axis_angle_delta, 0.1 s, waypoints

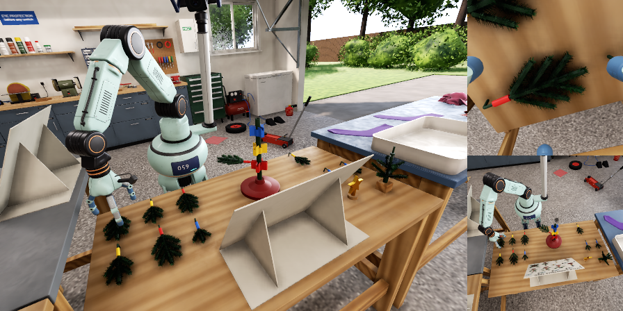R 337 -313 96, -7 1 -100, 60 -80 -5, 121, tips 0 -68 147, 59 34 147, -60 34 147. Base. Camera 1039 -180 537, -82 38 -43, 45 89 -8

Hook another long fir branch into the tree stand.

position: 0.0 -1.4 -3.7; rotation: -0.11 0.02 -0.99 7.1; gripper: 12.2; thumb: 0.0 -0.1 0.0; index: 0.1 0.0 0.0; middle: -0.1 0.1 0.0
base: 0.0 0.0 0.0
